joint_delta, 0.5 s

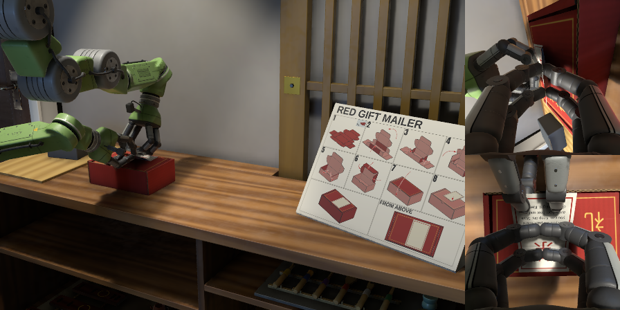R joints -8 29 48 10 65 -149 -21, 515 -120 88, -46 0 -89, 0 100 0, 0, tips 18 -9 130, 18 5 130, -18 6 130, -18 -7 130. L joints -63 -9 25 85 -32 -85 81, 470 -122 108, 89 0 -46, -46 18 -87, 0, tips 18 6 146, 18 -7 146, -18 -1 144, -18 12 146. Torso joints 756. Base. Camera -675 -1100 572, 83 46 -31, 48 -88 -2

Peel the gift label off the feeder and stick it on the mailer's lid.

R500514436531473534472501t500508495i500488492m500488493r500512493 L504502499497501505497500t501493496i500508497m500507497r500494497 B500500500
